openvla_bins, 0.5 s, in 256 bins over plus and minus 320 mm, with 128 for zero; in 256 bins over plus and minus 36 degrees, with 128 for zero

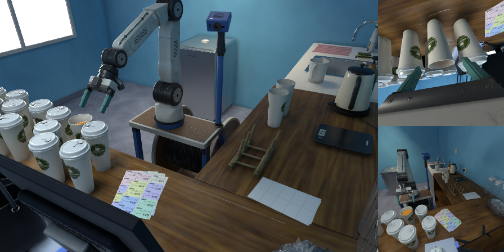R -384 -75 1124, -35 92 -18, 86 23 -45, 101. Camera 689, -2 -86 -50

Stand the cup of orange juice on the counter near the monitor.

125 135 129 119 126 134 235
